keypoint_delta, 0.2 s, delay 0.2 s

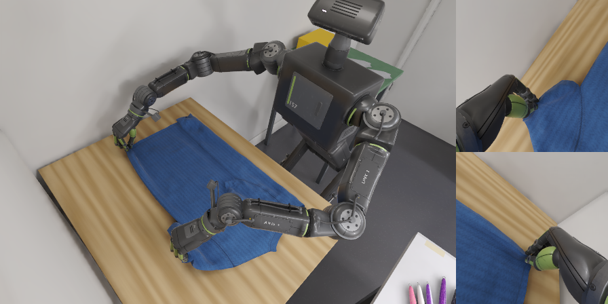R -347 838 771, -7 100 -6, -74 -10 -67, 0, tips 15 38 125, 21 51 126, 2 52 126, -13 47 122, -28 49 109. L -78 804 353, -9 100 -3, 96 10 27, 0, tips 14 -42 124, 22 -50 126, 5 -50 124, -13 -47 122, -27 -49 109. Base. Camera 875, 5 74 68, 100 -6 0

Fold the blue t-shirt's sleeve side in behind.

R505494506499501498493499492t506545474i497473486m503487494r500500500l500500500 L514485509491499498491497497t507460476i496524488m500510494r500500500l499500500 B500500500
